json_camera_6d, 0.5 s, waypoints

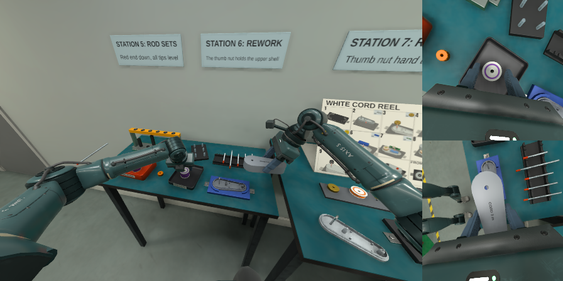R 203 87 524, -43 71 56, 19 -53 82, 52. L -129 132 671, -2 51 86, 100 -3 4, 54. Base. Camera 531, 0 -84 -55
{"right": {"position": [0.203, 0.087, 0.524], "rotation": [-0.881, -0.464, -0.097, 0.190, -0.533, 0.824], "gripper": 0.052}, "left": {"position": [-0.129, 0.132, 0.671], "rotation": [-0.040, -0.859, 0.510, 0.999, -0.025, 0.036], "gripper": 0.054}, "base": [0.000, 0.000, 0.000]}

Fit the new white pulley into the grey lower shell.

{"right": {"position": [0.203, 0.087, 0.524], "rotation": [-0.880, -0.465, -0.097, 0.191, -0.533, 0.824], "gripper": 0.050}, "left": {"position": [-0.129, 0.146, 0.680], "rotation": [-0.040, -0.860, 0.509, 0.999, -0.025, 0.036], "gripper": 0.054}, "base": [0.000, 0.000, 0.000]}
